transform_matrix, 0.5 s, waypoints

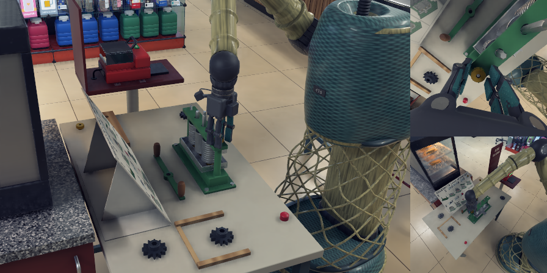R 705 95 179, 0 -1 -100, -95 -32 0, 39. Base. Camera 1485 1158 969, -48 -71 -51, -84 54 4
matrix: 0.322 -0.947 0.000 0.705 -0.947 -0.322 -0.009 0.095 0.009 0.003 -1.000 0.179; gripper: 0.039
base: 0.000 0.000 0.000

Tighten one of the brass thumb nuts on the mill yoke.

matrix: 0.992 -0.122 -0.004 0.706 -0.122 -0.992 -0.013 0.095 -0.003 0.013 -1.000 0.178
